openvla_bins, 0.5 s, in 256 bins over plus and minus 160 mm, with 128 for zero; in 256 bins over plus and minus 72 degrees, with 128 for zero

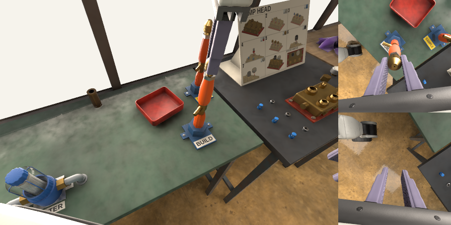R 304 95 291, 0 64 77, 34 -72 60, 30. L 100 -112 386, -1 64 77, 10 -76 64, 29. Base. Head 12 50. Camera 503, 0 -64 -77

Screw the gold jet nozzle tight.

128 128 128 128 128 128 60 128 128 128 128 165 172 0 128 128 128 128 128
